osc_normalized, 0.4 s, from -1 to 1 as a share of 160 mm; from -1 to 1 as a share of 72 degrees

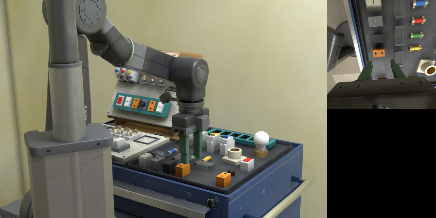R 213 -382 62, 1 0 -100, 54 -84 0, 50. Base. Camera -986 140 547, 90 -34 -26, -36 -93 -2

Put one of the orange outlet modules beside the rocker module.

[-0.414, -0.237, -0.027, -0.001, -0.002, 0.001, 0.10, 0.000, 0.000, 0.000]
